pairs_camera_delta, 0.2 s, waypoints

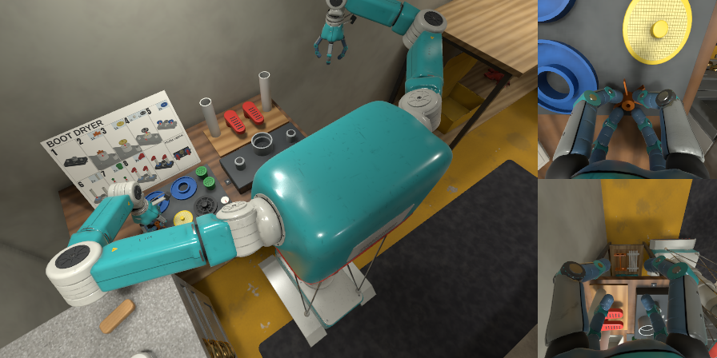R 230 -470 1059, 5 53 85, -22 83 -51, 60, tips 0 -37 123, 37 0 123, 0 37 123, -37 0 123. L -393 154 973, 6 52 85, 98 13 -16, 21, tips 0 18 123, 17 0 122, 0 -17 122, -17 0 122. Base. Camera 914, -6 -53 -85

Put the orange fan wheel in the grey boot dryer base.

R: thumb thumb_x=+0 thumb_y=+0 thumb_z=+0 index index_x=+0 index_y=+0 index_z=+1 middle middle_x=+0 middle_y=+0 middle_z=+1 ring ring_x=+0 ring_y=+0 ring_z=+1 | L: position x=+0 y=+0 z=+0 rotation rx=+0.0 ry=+0.0 rz=+0.0 grip=+7 thumb thumb_x=+0 thumb_y=+2 thumb_z=+1 index index_x=+4 index_y=+0 index_z=+1 middle middle_x=+0 middle_y=-4 middle_z=+2 ring ring_x=-4 ring_y=+0 ring_z=+1 | base forward=+0 left=+0 turn_left=+0.0
